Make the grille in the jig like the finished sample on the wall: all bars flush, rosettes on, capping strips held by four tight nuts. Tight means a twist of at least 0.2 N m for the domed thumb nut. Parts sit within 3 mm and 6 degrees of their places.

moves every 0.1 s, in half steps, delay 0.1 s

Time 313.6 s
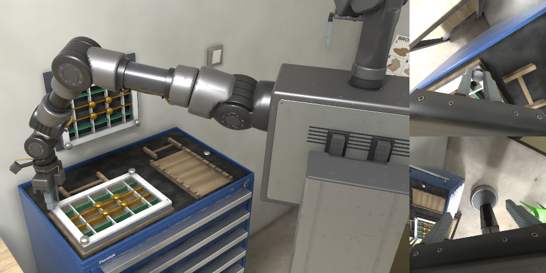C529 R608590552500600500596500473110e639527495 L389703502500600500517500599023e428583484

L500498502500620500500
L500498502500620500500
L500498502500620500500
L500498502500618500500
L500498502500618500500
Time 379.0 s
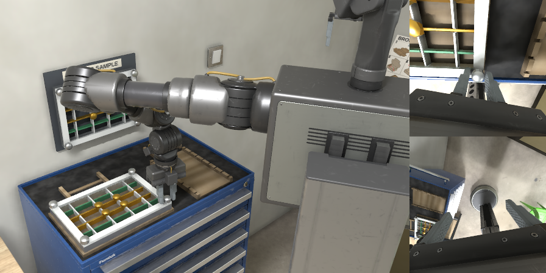C529 R608590552500600500596500473110e638528495 L474703511500600500586500550031e427601488

L500500500500382500500
L500500500500382500500
L500500498498384500500
L500500500500382500500
L502500500500384500500e500504496
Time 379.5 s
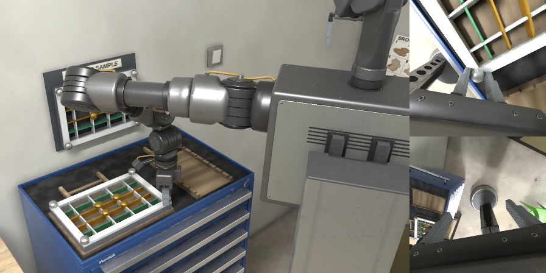C529 R608590552500600500596500473110e639527495 L474703511500600500494500600031e427601488

L502500498500382500500
L502498500500382500500
L500500498500384500500
L500500500500382500500
L500500500500388500500
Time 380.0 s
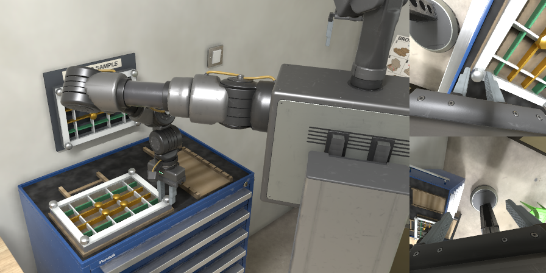C529 R608590552500600500596500473110e639527495 L474703511500600500413500549031e427601488

L502498500500426500500
hold
L500500500500494500500
hold
L500500500
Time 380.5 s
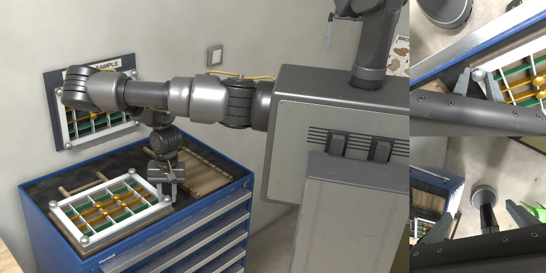C529 R608590552500600500596500473110e639527495 L474703511500600500400500498031e427601489

hold
L500498500500502500469
hold
hold
hold
hold
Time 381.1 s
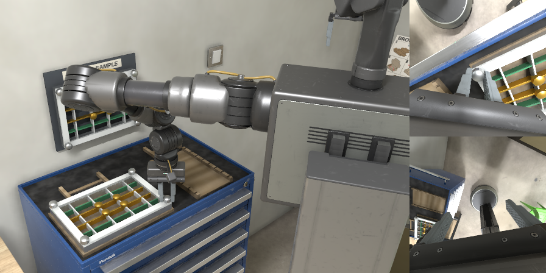C529 R608590552500600500596500473110e639527495 L474703511500600500400500499023e427601489

L500500500
L500500500500522500500
L500500500500566500500e498504496
L500500500500602500500
L498500500500616500500
L498500500500618500500
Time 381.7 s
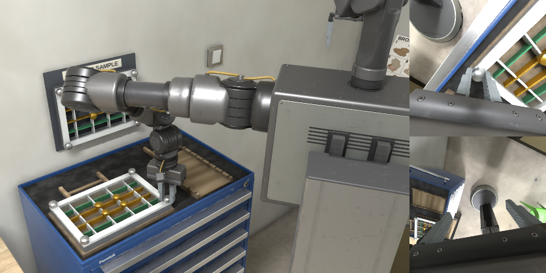C529 R608590552500600500596500473110e639527495 L475703511500600500410500544023e427601488

L498500500500618500500
L498500500500618500500
L498500500500618500500e498504494
L496500500500618500500
L496500502500616500500
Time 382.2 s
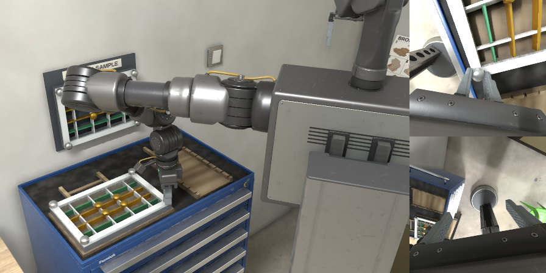C529 R608590552500600500596500473110e639527495 L475703511500600500490500599023e427601489

L496500502500616500500
L496500502500616500500
L496500502500618500500
L498500504502616500500
L498500504502616500500e502502496
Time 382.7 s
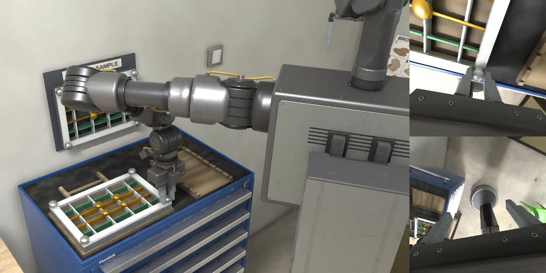C529 R608590552500600500596500473110e639527495 L475703510501600499572500570023e427601488

L498500504502616500500
L498500504502618500500
L498500504502618500500
L500500504502618500500e496504492
L500500504502618500500
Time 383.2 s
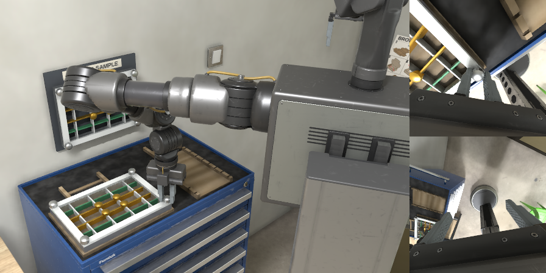C529 R608590552500600500596500473110e639527495 L474703510500600499595500468023e427601489

L500500504502618498500
L500500504500616498500
L502498504500616500500
L502498502500618500500
L502498502500618500500
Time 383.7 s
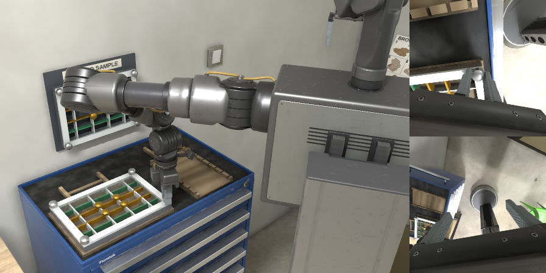C529 R608590552500600500596500473110e639527495 L474703511500600500524500403023e427601488

L502498502500618500500e500504496
L502498502500594500500
L502498502500550500500
hold
hold
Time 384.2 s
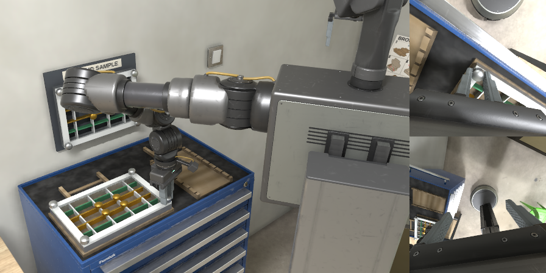C529 R608590552500600500596500473110e639527495 L474703511500600500453500412023e427602488

hold
L502498500500500500510
L502498500500500500508
hold
hold
L500500500500474500500
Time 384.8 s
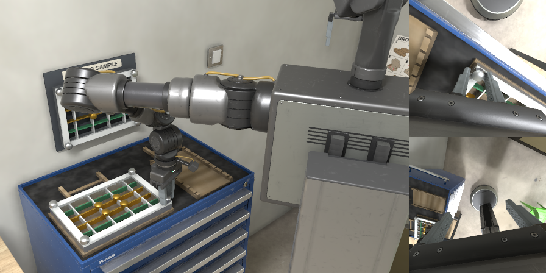C529 R608590552500600500596500473110e639527495 L474703511500600500453500412031e427602488

L500500500500430500500
L500500500500394500500
L500500498500382500500
L500500498500378500500
L500500500500380500500
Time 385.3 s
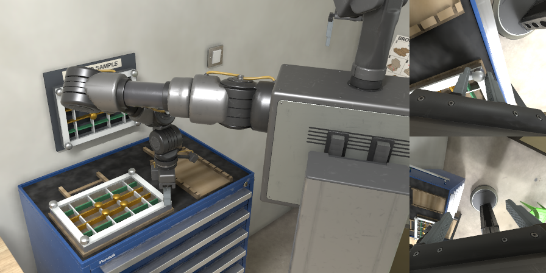C529 R608590552500600500596500473110e639527495 L474703511500600500522500402031e427601488

L500500500500380500500e498504494
L500500500500378500500
L500498500500378500500
L500500498500380500500
L502500500500380500500
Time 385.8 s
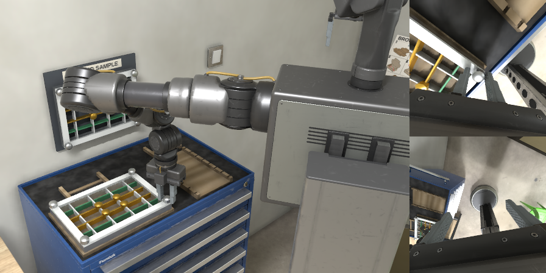C529 R608590552500600500596500473110e639527495 L474703511500600500595499469031e427601488

L502500500500378500500
L500498500500376500500
L500498500500378502500e500504500
L500500498500380500500
L502500500500378500500
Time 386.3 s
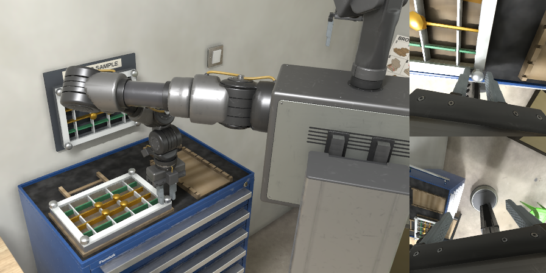C529 R608590552500600500596500473110e639527495 L474703511500600500581500558031e427601488

L500500498498376500500
L500500500498378500500
L500500500500378500500
L500500500500380500500e500502496
L502500500500380500500
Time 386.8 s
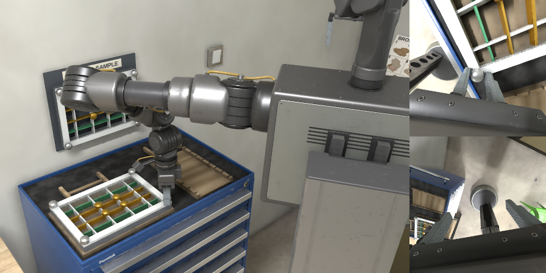C529 R608590552500600500596500473110e639527495 L474703511500600500490500600031e427601488

L500500500500378500500
L500498500500380500500
L500498500500378500500
L502500500500378500500e502502500
L502500500498378500500
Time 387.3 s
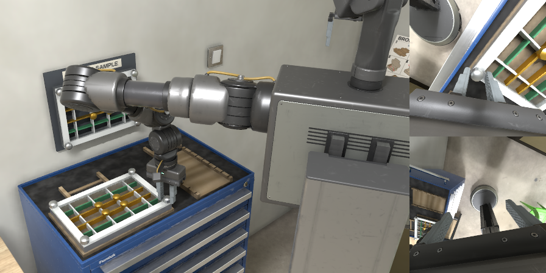C529 R608590552500600500596500473110e639528495 L474703511500600500406500533031e427600488

L500500500500402500500
L500500498500448500500
hold
hold
hold
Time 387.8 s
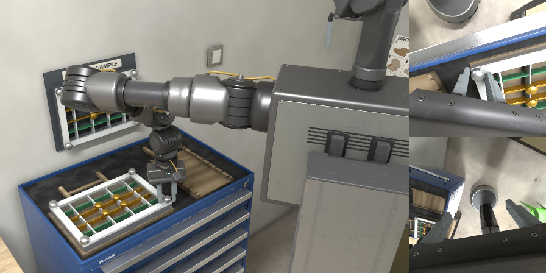C529 R608590552500600500596500473110e639527495 L474703511500600500402500479031e427601488

L500500500500500500469
hold
hold
hold
L500498500500524500500
L500498500500568500500
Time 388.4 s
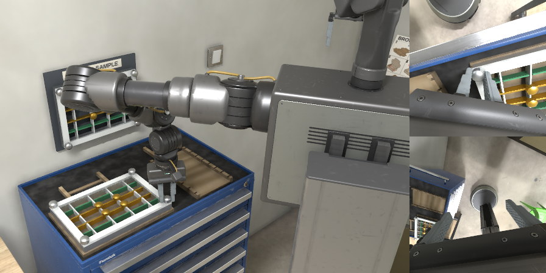C529 R608590552500600500596500473110e639527495 L474703511500600500402500479024e427601488

L500498500500604500500e500502496
L500498500500618500500
L498498500500618500500
L498498500500620500500
L498498500500618500500
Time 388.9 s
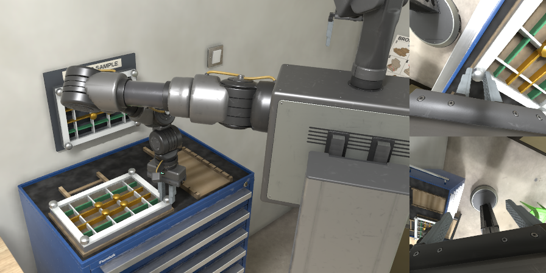C529 R608590552500600500596500473110e639527495 L475703511500600500417500555024e427601488

L498498500500620500500e502502496
L498498500500620500500
L498498502500618500500
L498498502500620500500
L498498502502620500500
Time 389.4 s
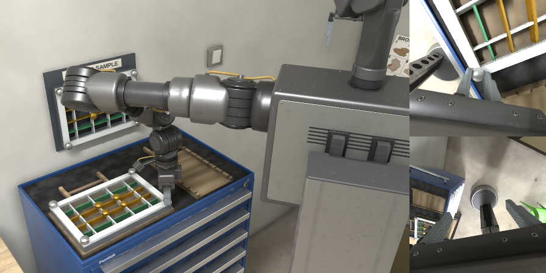C529 R608590552500600500596500473110e639527495 L475703511501600500493500600024e427601488

L498498502502622500500e498502492
L498498502502620500500
L498498502502620500500
L498498504502620500500
L498498504502620500500
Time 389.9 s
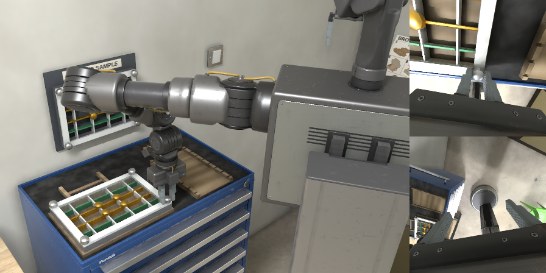C529 R608590552500600500596500473110e639528495 L475703510500600499587500549024e427601488

L498498504502618500500e498502492
L500498504502604500500
L500498504502578500500
L500498504502556500500
L500498504500546500500
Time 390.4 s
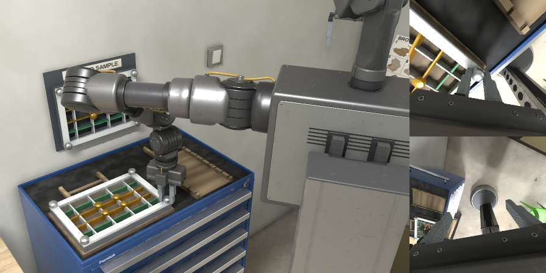C529 R608590552500600500596500473110e639528495 L474703510500600500593500462024e427601488

L500498504500544500500
L500498504500544500500
L500498504502544500500
L500498504502544500500
L500498504500544500500
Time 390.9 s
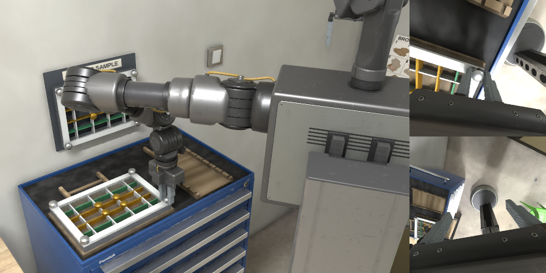C529 R608590552500600500596500473110e639528495 L474703510500600500571500430024e427601489

L500498502500544500500
L500498502500538500500
L500498502502528500500
L500498502502520500500
L498498502500516500500
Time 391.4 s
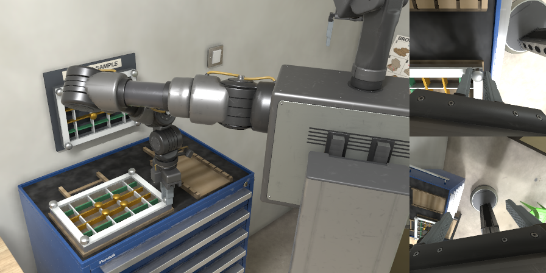C529 R608590552500600500596500473110e639528495 L475703511500600500545500411024e427601489

L498498502500514500500
L500498502500516500500
L500498502502522500500e498504492
Re502498500 L500498502500532500500
L500498502500540500500e498504494
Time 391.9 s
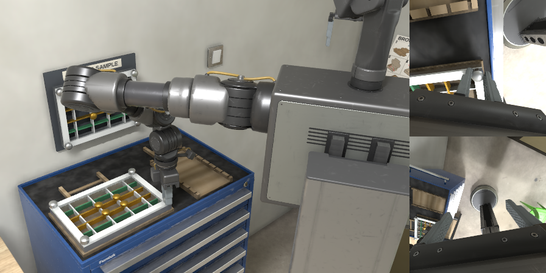C529 R608590552500600500596500473110e638528495 L474703511500600500534500406024e427601488

L500498502500544500500
L500498502502544500500
L500498502500544500500
L500500500500494500500
L502500500500478500500
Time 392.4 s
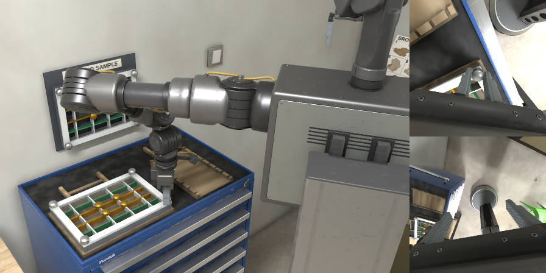C529 R608590552500600500596500473110e639527495 L474703511500600500498500400024e427602488

hold
hold
hold
L502500500500500500527
hold
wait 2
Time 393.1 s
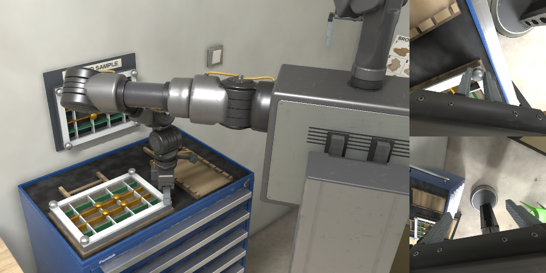C529 R608590552500600500596500473110e639527495 L474703511500600500507500400023e427601488

L500500500
hold
hold
L498488500
L494476504
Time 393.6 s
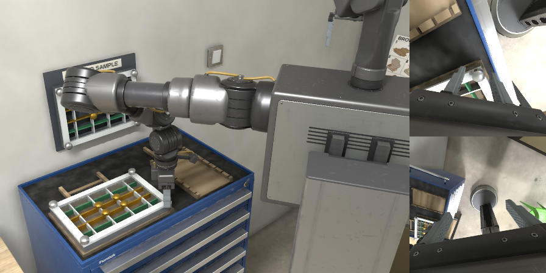C529 R608590552500600500596500473110e639527495 L474703511500600500507500400050e427601488

L485464513
L475458523
L461450534
L446448544
Re500500500 L436454555e497478482
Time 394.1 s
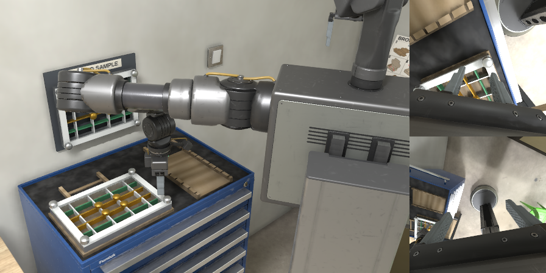C529 R608590552500600500596500473110e639527495 L470694515500600500507500400050e426600481

L425464565e502470498
L421472569e503470512
L423474569e503476516
L425474567e505476524
L429476561e507480528
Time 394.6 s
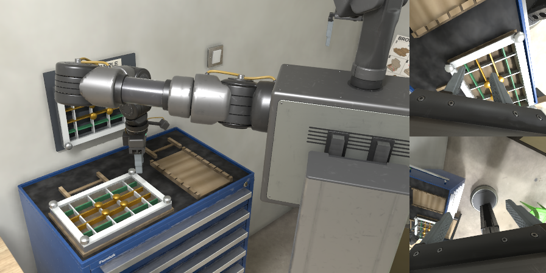C529 R608590552500600500596500473110e639527495 L450684532501600500507500400050e426594480

L440480552e507484528
L452484542e505494524
L465488531e503498518
L477492521e503498514
hold
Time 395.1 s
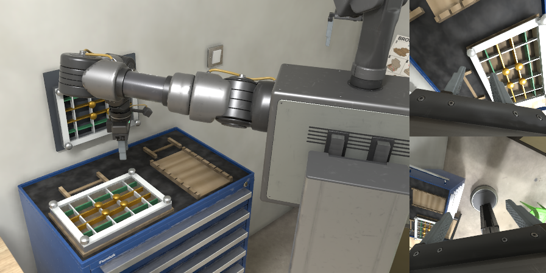C529 R608590552500600500596500473110e639527495 L437680543501600500507500400050e427591486

L496498502
L500498500
hold
hold
hold
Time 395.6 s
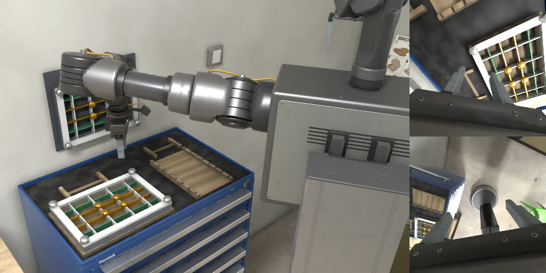C529 R608590552500600500596500473110e639527495 L436680543500600500507500400050e427590487

hold
hold
hold
hold
hold
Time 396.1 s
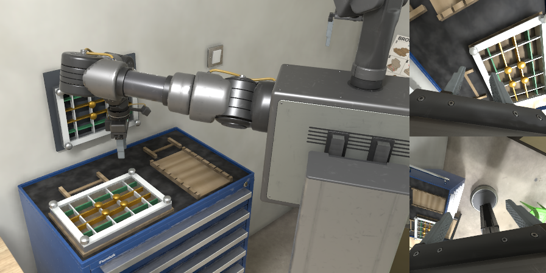C529 R608590552500600500596500473110e639527495 L436680544500600500507500400050e427590487

done
